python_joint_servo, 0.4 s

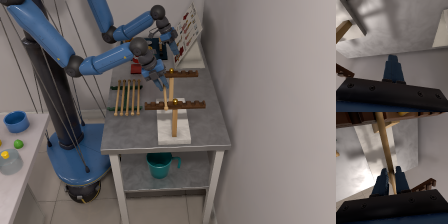R joints -18 26 94 6 -94 79, 629 -18 224, 38 23 -89, 77 45 45, 20. L joints 10 8 118 2 -100 -4, 542 290 216, 45 5 -89, -10 100 0, 0. Torso joints 744. Base. Camera 1102 -927 989, -33 67 -67, 89 45 1
right.servo_j([-0.308, 0.453, 1.641, 0.101, -1.640, 1.379])
right.gripper.move(0.020)
left.servo_j([0.174, 0.146, 2.066, 0.031, -1.738, -0.064])
left.gripper.move(0.000)
torso.move(0.744)
base.move(0.000, 0.000, 0.000)

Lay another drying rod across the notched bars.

right.servo_j([-0.322, 0.346, 1.839, 0.088, -1.737, 1.396])
left.servo_j([0.174, 0.144, 2.069, 0.031, -1.739, -0.064])
